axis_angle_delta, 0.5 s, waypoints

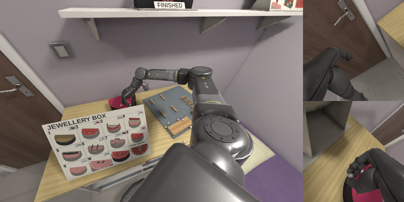R 481 -316 134, 0 1 -100, 39 92 1, 6, tips 15 35 124, 24 55 126, 6 56 125, -10 41 59, -21 41 54. L 658 377 280, -1 0 -100, -89 45 1, 96, tips 15 13 123, 23 -104 125, 6 -106 126, -10 -40 66, -21 -39 59. Base. Head -47 43. Camera 62 -61 627, 47 -54 -70, -73 -68 2

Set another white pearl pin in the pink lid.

right position: 9.4 4.9 -1.4; rotation: 0.01 -0.10 1.00 6.2; gripper: 0.0; thumb: 0.1 0.6 -0.2; index: -0.1 -0.3 -0.1; middle: 0.0 -0.1 -0.1; ring: 0.0 0.0 0.0; little: 0.1 0.0 0.0
left position: 0.0 0.1 0.0; rotation: -0.39 -0.92 -0.06 0.1; thumb: 0.0 0.0 0.0; index: 0.0 -0.2 0.0; middle: 0.0 0.0 0.0; little: 0.0 0.0 0.0
base: 0.0 0.0 0.0
